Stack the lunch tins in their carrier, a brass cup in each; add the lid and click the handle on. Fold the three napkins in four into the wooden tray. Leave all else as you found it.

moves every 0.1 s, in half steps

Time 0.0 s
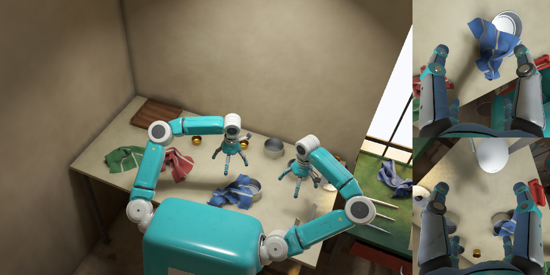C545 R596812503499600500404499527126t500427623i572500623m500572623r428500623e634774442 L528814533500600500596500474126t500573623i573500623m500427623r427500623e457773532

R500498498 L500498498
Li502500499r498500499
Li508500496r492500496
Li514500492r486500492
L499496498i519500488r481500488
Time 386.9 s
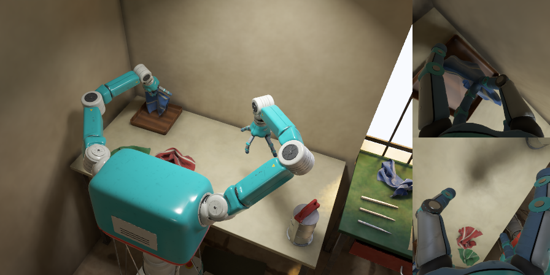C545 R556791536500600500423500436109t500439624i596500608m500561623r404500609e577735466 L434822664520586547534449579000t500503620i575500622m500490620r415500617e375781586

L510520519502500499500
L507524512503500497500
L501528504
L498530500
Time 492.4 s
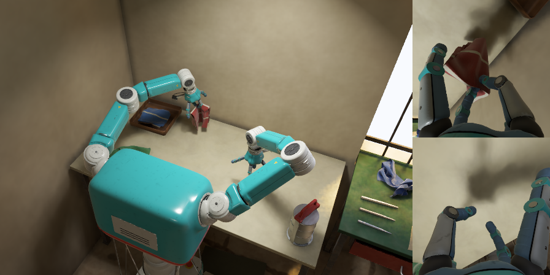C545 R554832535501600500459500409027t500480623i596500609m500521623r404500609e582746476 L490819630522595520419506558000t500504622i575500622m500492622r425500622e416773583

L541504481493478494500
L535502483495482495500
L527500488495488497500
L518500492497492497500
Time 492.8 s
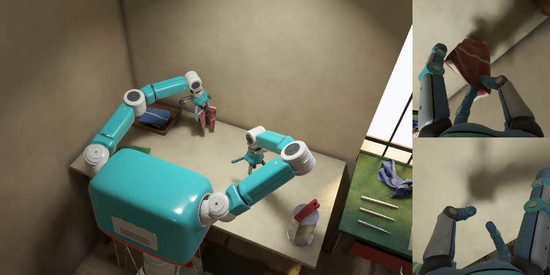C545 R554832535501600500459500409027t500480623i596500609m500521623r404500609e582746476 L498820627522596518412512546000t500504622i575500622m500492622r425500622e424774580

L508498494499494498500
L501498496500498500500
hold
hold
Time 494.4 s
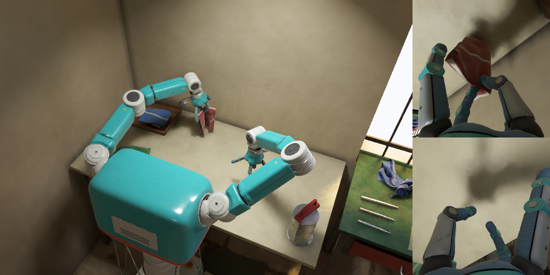C545 R554832535501600500459500409027t500480623i596500609m500521623r404500609e582746476 L497823628524595518411514544000t500504622i575500622m500492622r425500622e421775582

L477510509499500498500
L475508509
L473506510
L473504510
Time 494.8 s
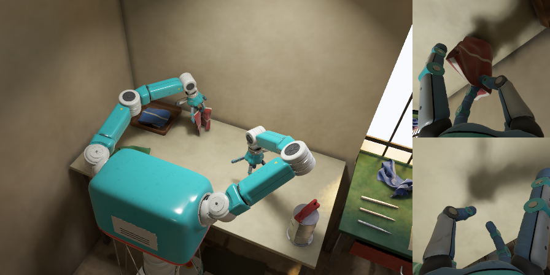C545 R554832535501600500459500409027t500480623i596500609m500521623r404500609e582746476 L491825630525595517411515544000t500504622i575500622m500492622r425500622e416777584

L473506510499500498500
L473506510
L473504510
L473502510
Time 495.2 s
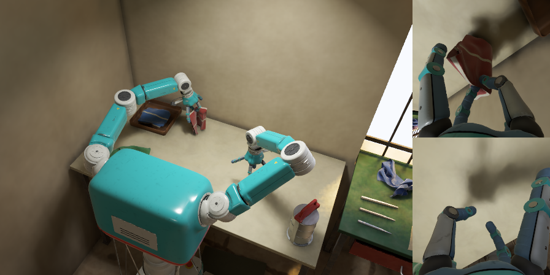C545 R554832535501600500459500409027t500480623i596500609m500521623r404500609e582746476 L486827633526595517411516543000t500504622i575500622m500492622r425500622e411778585

L473504510498502500500
L473506510
L473506510500500498500
L473504510500500498500
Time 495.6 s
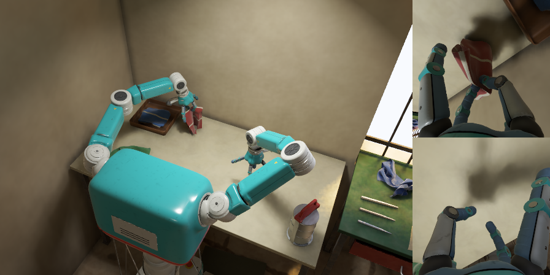C545 R554832535501600500459500409027t500480623i596500609m500521623r404500609e582746476 L480829635526595516412517544000t500504622i575500622m500492622r425500622e406779586

L473504510
L473506510498500500500
L473506510
L473504510
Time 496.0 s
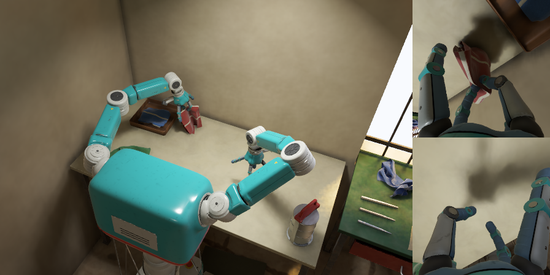C545 R554832535501600500459500409027t500480623i596500609m500521623r404500609e582746476 L474831638527595515412518544000t500504622i575500622m500492622r425500622e402780587

L471504510500500498500
L473506510499500498500
L473506510
L477504509
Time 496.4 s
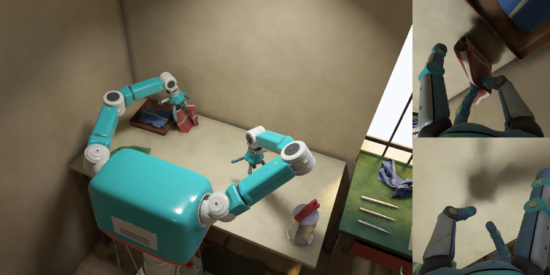C545 R554832535501600500459500409027t500480623i596500609m500521623r404500609e582746476 L468833641528595514412519544000t500504622i575500622m500492622r425500622e397781588

L480502506
L485500505500500498500
L489500504
hold
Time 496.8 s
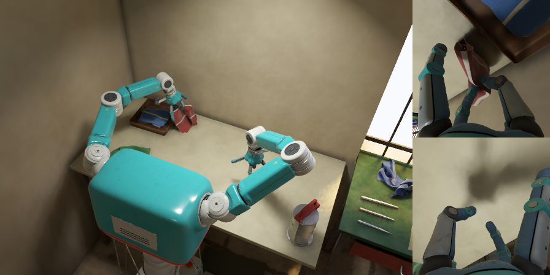C545 R554832535501600500459500409027t500480623i596500609m500521623r404500609e582746476 L465834642529595514412520544000t500504622i575500622m500492622r425500622e395782588

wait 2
L499496498
hold
L498496500
L493496503
L487496503
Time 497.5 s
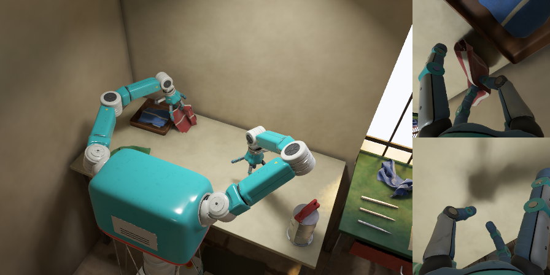C545 R554832535501600500459500409027t500480623i596500609m500521623r404500609e582746476 L464834642529595514412520544000t500504622i575500622m500492622r425500622e394782588

L480498506
L475498509
L473498510
L471498508
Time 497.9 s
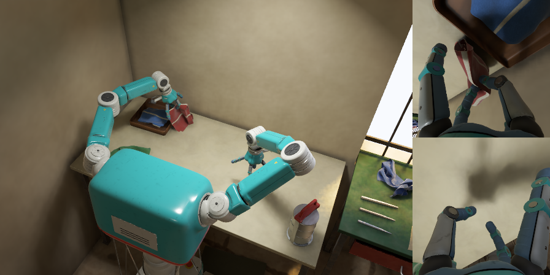C545 R554832535501600500459500409027t500480623i596500609m500521623r404500609e582746476 L459834645529595514412520544000t500504622i575500622m500492622r425500622e391782588

L471496508
L471496510
L471496512
L471498512
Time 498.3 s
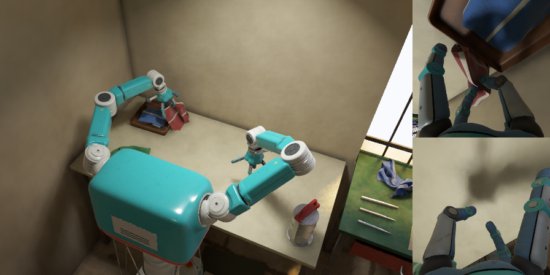C545 R554832535501600500459500409027t500480623i596500609m500521623r404500609e582746476 L453834647529595514412520544000t500504622i575500622m500492622r425500622e388782588

L471498510
L473498508
L473496510
L471496510
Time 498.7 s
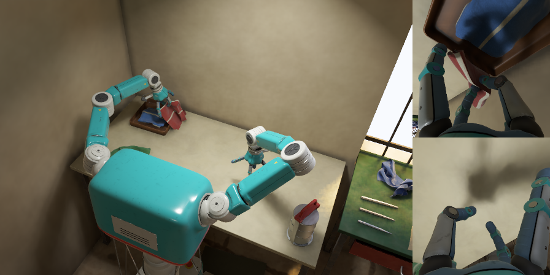C545 R554832535501600500459500409027t500480623i596500609m500521623r404500609e582746476 L447834650529595514412520544000t500504622i575500622m500492622r425500622e385783587

L471496510
L471496510
L473496510
L473498510
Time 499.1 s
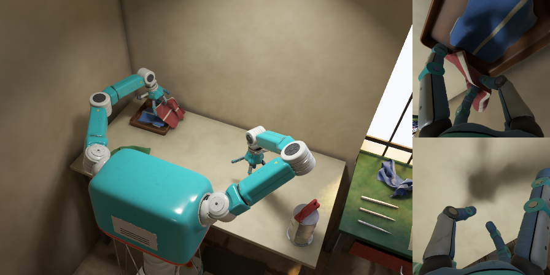C545 R554832535501600500459500409027t500480623i596500609m500521623r404500609e582746476 L441834652529595514412520544000t500504622i575500622m500492622r425500622e382783587

L471498510500500502500
L471500510
L471500510
L471502510
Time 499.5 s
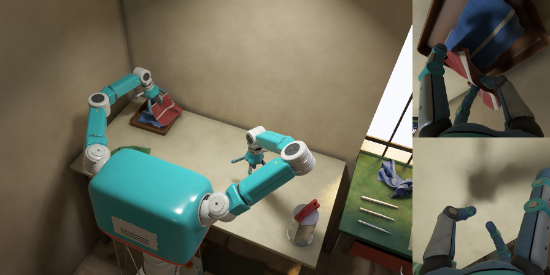C545 R554832535501600500459500409027t500480623i596500609m500521623r404500609e582746476 L435835655528595514412519544000t500504622i575500622m500492622r425500622e380783587

L473506508
L475508509
L475510509498500500500
L475512509
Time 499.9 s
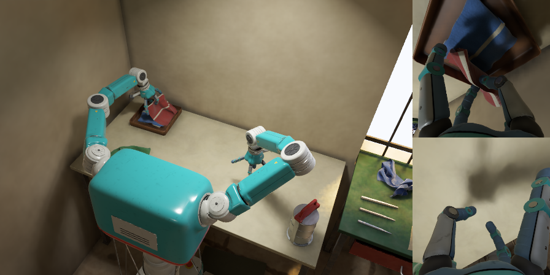C545 R554832535501600500459500409027t500480623i596500609m500521623r404500609e582746476 L429837657528595513412520544000t500504622i575500622m500492622r425500622e379785587

L475514509
L478512507
L480510506
L482508506500500502500
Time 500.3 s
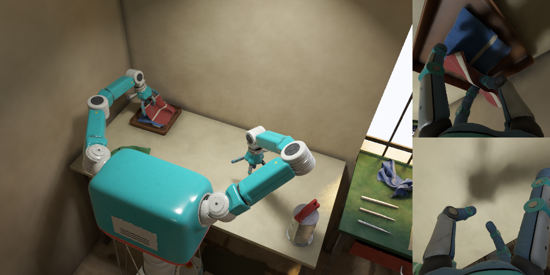C545 R554832535501600500459500409027t500480623i596500609m500521623r404500609e582746476 L424841659528595513412520544000t500504622i575500622m500492622r425500622e379787587

L486506505
L491502502
L496500499
hold
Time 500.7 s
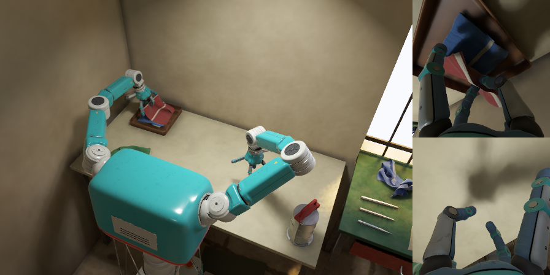C545 R554832535501600500459500409027t500480623i596500609m500521623r404500609e582746476 L423842660527595512412519544000t500504622i575500622m500492622r425500622e379788587

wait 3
L496498499
L494502499
L494504501499500498500
L494506501
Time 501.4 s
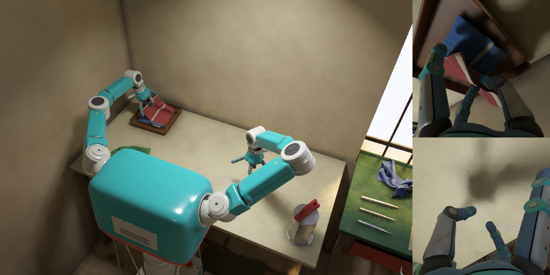C545 R554832535501600500459500409027t500480623i596500609m500521623r404500609e582746476 L422843660528595512412520544000t500504622i575500622m500492622r425500622e379788587

L492506498
L492506498
L492506500500500498500
L492506500
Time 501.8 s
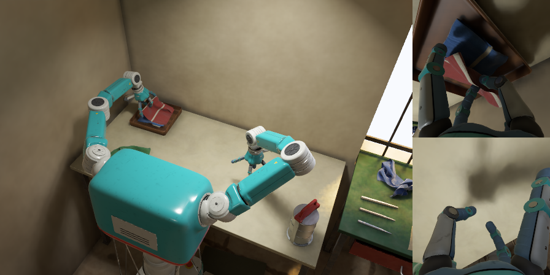C545 R554832535501600500459500409027t500480623i596500609m500521623r404500609e582746476 L421845660529595512413521544000t500504622i575500622m500492622r425500622e379789587

L492506500
L492504500
L492506500
L492506500499500498500
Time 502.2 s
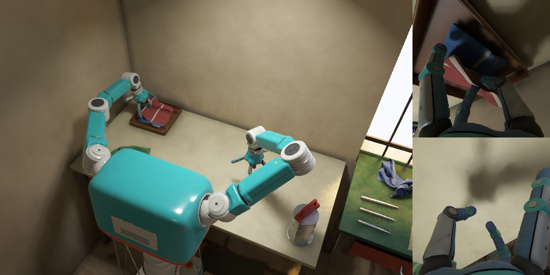C545 R554832535501600500459500409027t500480623i596500609m500521623r404500609e582746476 L419847661529595512413521544000t500504622i575500622m500492622r425500622e378790587

L494506501
L494506501
L492506500
L492506500
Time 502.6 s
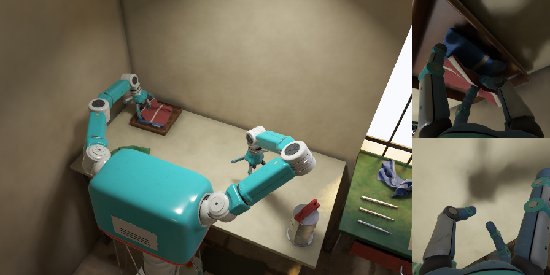C545 R554832535501600500459500409027t500480623i596500609m500521623r404500609e582746476 L418849661530595511413522544000t500504622i575500622m500492622r425500622e379792587

L492504500500500498500
L492504498
L492504500
L494504501
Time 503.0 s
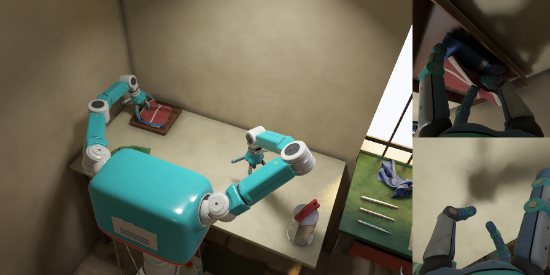C545 R554832535501600500459500409027t500480623i596500609m500521623r404500609e582746476 L416850661531595511413523544000t500504622i575500622m500492622r425500622e378793586

L496502499
hold
hold
hold
Lt500483488i502500499m500524482r498500499
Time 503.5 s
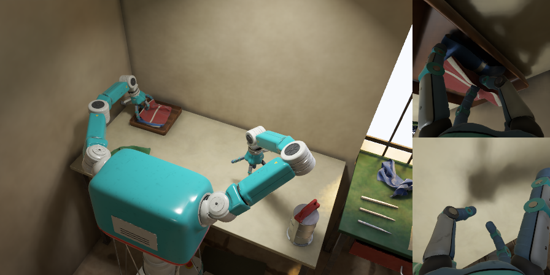C545 R554832535501600500459500409027t500480623i596500609m500521623r404500609e582746476 L416851661531595511413523544000t500504622i575500622m500492622r425500622e378793586

Lt500495495i510500495m500511492r491500496
Lt500510500i515500491m500495500r484500491
Lt500514501i517500489m500489501r485500491
Lt500515502i512500491m500486503r489500492
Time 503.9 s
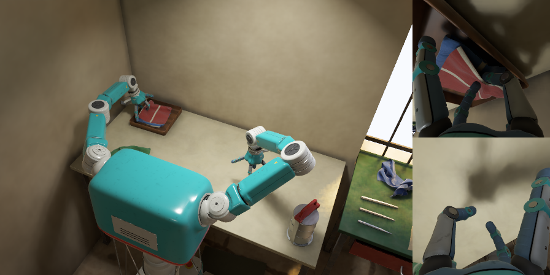C545 R554832535501600500459500409027t500480623i596500609m500521623r404500609e582746476 L416851661531595511413523544014t500515622i590500613m500487622r410500614e378793586

Lt500508501i508500494m500490502r492500493
Lm500496501
Li502500498
Lr499500500
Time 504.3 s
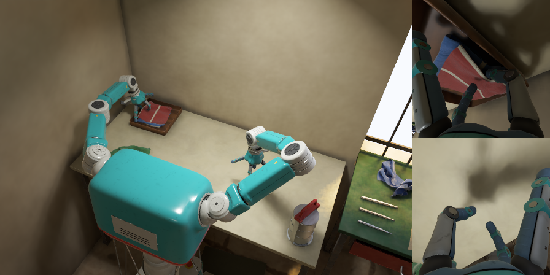C545 R554832535501600500459500409027t500480623i596500609m500521623r404500609e582746476 L416851661531595511413523544026t500520623i596500609m500480623r404500608e378793586

Lr499500500
hold
hold
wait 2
L496490499
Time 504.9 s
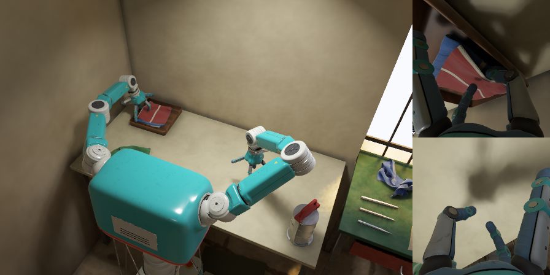C545 R554832535501600500459500409027t500480623i596500609m500521623r404500609e582746476 L416851661531595511413523544026t500520623i596500608m500481623r404500608e378793586

L492484498
L491474496
L489470495
L484466496
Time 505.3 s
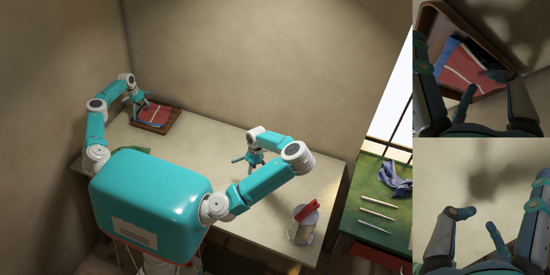C545 R554832535501600500459500409027t500480623i596500609m500521623r404500609e582746476 L414847661531595511413523544026t500520623i596500608m500481623r404500608e376791586

L484464496
L487460493501504502500
L492460490503508507500
L497462487504512511500
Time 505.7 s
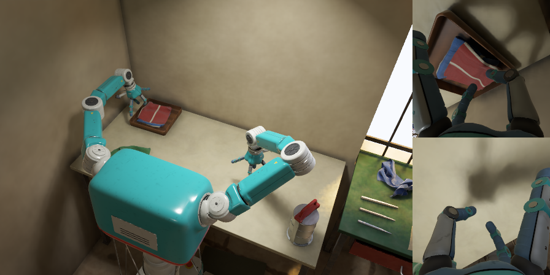C545 R554832535501600500459500409027t500480623i596500609m500521623r404500609e582746476 L411839660529595511414521546026t500520623i596500608m500481623r404500608e373787585

L503462486505516515500
L503462486507518516500
L504462484507518516500
L504462484507518516500
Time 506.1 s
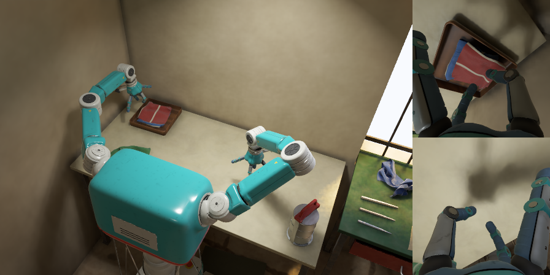C545 R554832535501600500459500409027t500480623i596500609m500521623r404500609e582746476 L411832657519597512419509558026t500520623i596500608m500481623r404500608e371781585

L506462485507518516500
L503466486507516516500
L503472488505514514500
L502478490504512509500
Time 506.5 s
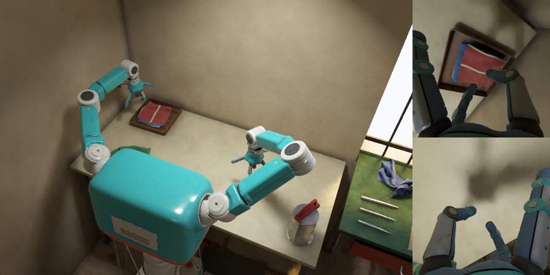C545 R554832535501600500459500409027t500480623i596500609m500521623r404500609e582746476 L412825655510598515426497567026t500520623i596500608m500481623r404500608e371777584

L502484492503508507500
L499488496
hold
hold
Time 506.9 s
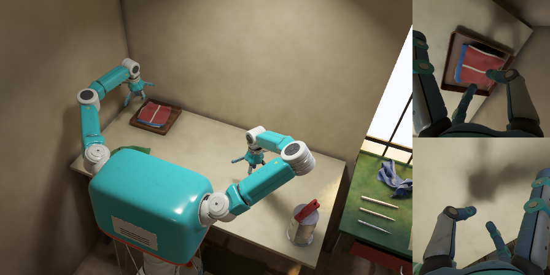C545 R554832535501600500459500409027t500480623i596500609m500521623r404500609e582746476 L412823654507598516429494570026t500520623i596500608m500481623r404500608e371775584

hold
L499496487500508500500t500509500m500491500
L496494474500516502500t500517500m500483500e478488491
L493492461499522504500
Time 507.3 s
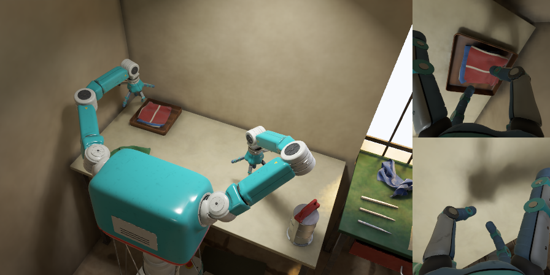C545 R554832535501600500459500409027t500480623i596500609m500521623r404500609e582746476 L412823650507599515435493575047t500531623i596500608m500471623r404500608e368774583

L492488453497526503500t500509500
L490488446497532503500
L489488442497536503500
L489488440497536503500
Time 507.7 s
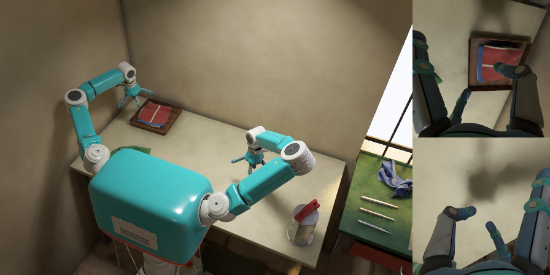C545 R554832535501600500459500409027t500480623i596500609m500521623r404500609e582746476 L410821639508599512455493589059t500536623i596500608m500464623r404500608e359772579

L491488440497534503500
L491488442497534503500
L491488442497536503500
L491488442497536503500
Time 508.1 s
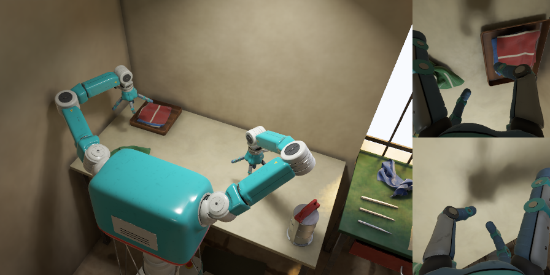C545 R554832535501600500459500409027t500480623i596500609m500521623r404500609e582746476 L408819626507599508481494598060t500536623i596500608m500464623r404500608e351770574

L491488442497534503500
L489488440499536506500
L489488440499536506500
L491488440497536503500
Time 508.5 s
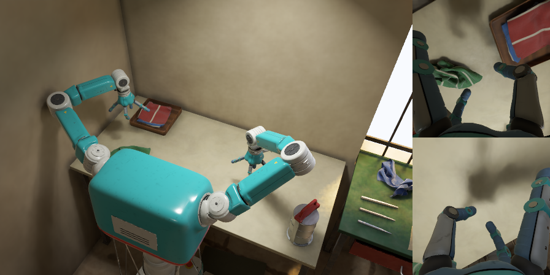C545 R554832535501600500459500409027t500480623i596500609m500521623r404500609e582746476 L405817613505600505508494600060t500536623i596500608m500464623r404500608e345768569

L491488442497534503500
L491488442497534503500
L491488442497534503500
L491490442497534505500
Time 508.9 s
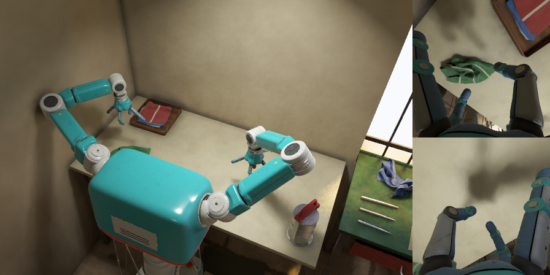C545 R554832535501600500459500409027t500480623i596500609m500521623r404500609e582746476 L404815601503600502534497594060t500536623i596500608m500464623r404500608e340766564

L490490444497534505500
L488490448497532503500
L496500499500500500500
L497500497
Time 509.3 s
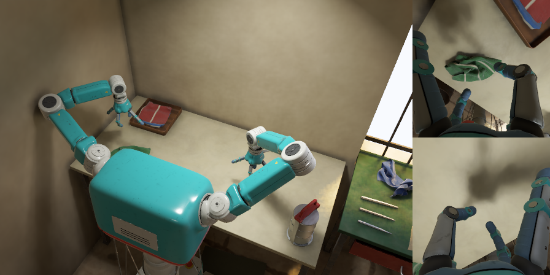C545 R554832535500600500459500409027t500480623i596500609m500521623r404500609e582746476 L404815597502600502540498592060t500536623i596500608m500464623r404500608e339766562

hold
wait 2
L500498498500500500500
L507498496
L512500494
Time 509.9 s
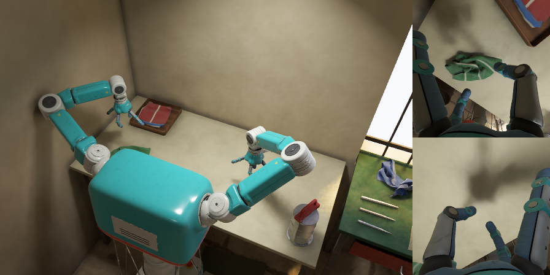C545 R554832535501600500459500409027t500480623i596500609m500521623r404500609e582746476 L404815596502600502540498592060t500536623i596500608m500464623r404500608e339766563

L514500495
hold
hold
hold
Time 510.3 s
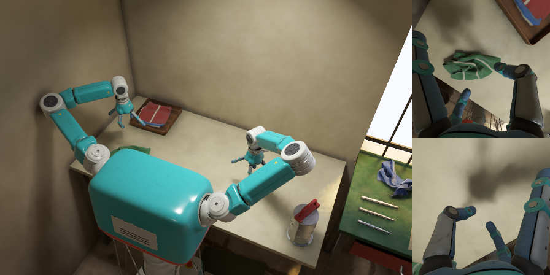C545 R554832535501600500459500409027t500480623i596500609m500521623r404500609e582746476 L406815596502600502540498592060t500536623i596500608m500464623r404500608e340766564

hold
L504498501500494500500
L507498504500488500500
L510498509500480502500
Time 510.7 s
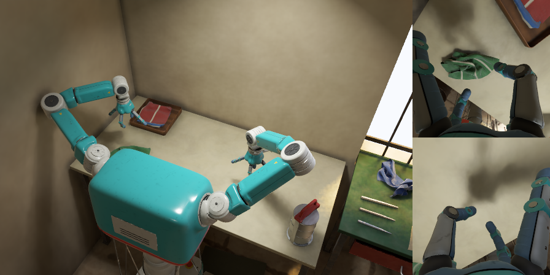C545 R554832535501600500459500409027t500480623i596500609m500521623r404500609e582746476 L407815597501600501534498594060t500536623i596500608m500464623r404500608e341766564

L512498511498472501500
L516496512498470501500
L514496509498472501500
L511498507500478500500
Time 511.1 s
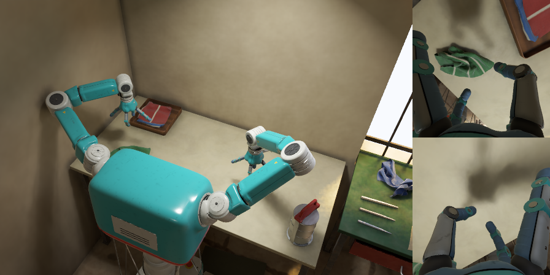C545 R554832535501600500459500409027t500480623i596500609m500521623r404500609e582746476 L410815599500600500513500599060t500536623i596500608m500464623r404500608e345767568

L507498504500486500500
hold
L500498500500498500500
hold
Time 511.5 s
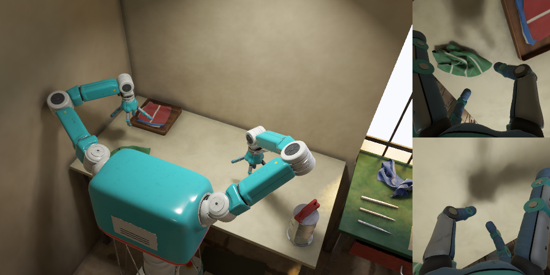C545 R554832535501600500459500409027t500480623i596500609m500521623r404500609e582746476 L411815600500600500509500600060t500536623i596500608m500464623r404500608e346767569

hold
L500496498
L502496499
R498498500 B500500502
R498498501 L502498500 B500500504
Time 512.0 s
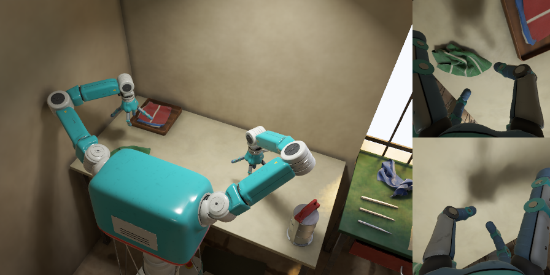C545 R554832535501600500459500409027t500480623i596500609m500521623r404500609e582746476 L411815600500600500509500600060t500536623i596500608m500464623r404500608e346767569

R497496503500498500500 B500500506
R495496505 L502498499500502500500 B500500508
R495496503 L505496497 B500500509
R495498503 L508496500500502500500 B500501510
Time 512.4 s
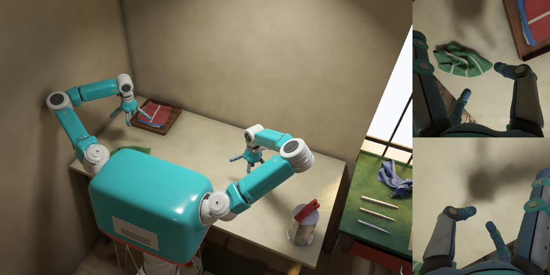C545 R552832538501600500462500408027t500480623i596500609m500521623r404500609e581746479 L410815599500600500508500600060t500536623i596500608m500464623r404500608e345767568

R495498503500498500500 L512498503500502500500 B500501511
R495498503 L513498505500504500500 B500501512
R495496503 L515496506500504500500 B500502513
R496496501 L518496504500504500500 B500503513
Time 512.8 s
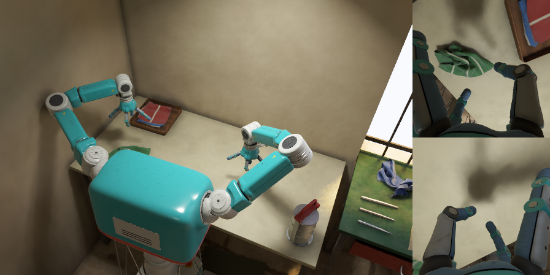C545 R549832542501600500466500406027t500480623i596500609m500521623r404500609e581746485 L409815599500600500507500600060t500536623i596500608m500464623r404500608e345767566

R496498501 L519498505500506500500 B500503514
R495498503500498500500 L521498507 B500504516
R493498503 L521496507502504500500 B500504517
R493496503 L523496507502506500500 B500505518
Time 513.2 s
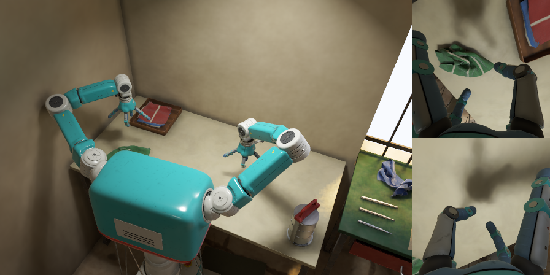C545 R545832548501600500471500404027t500480623i596500609m500521623r404500609e580746492 L408815599500600500506500600060t500536623i596500608m500464623r404500608e345768564

R494496501 L527498508500508500500 B500506518
R494498501 L528498511500508498500 B500507519
R495498503500498500500 L528498511500508498500 B500507520
R493498503 L529496509500506500500 B500508521
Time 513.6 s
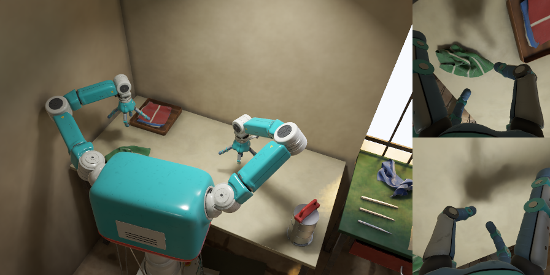C545 R540832553501600500477500403027t500480623i596500609m500521623r404500609e578746500 L408815599500600500506500600060t500536623i596500608m500464623r404500608e346769562

R493498503 L531498509500506500500 B500509522
R494496501 L533498510500508500500 B501510523
R493496503 L533498510500508500500 B501511524
R493498503 L534498512500508500500 B501512523
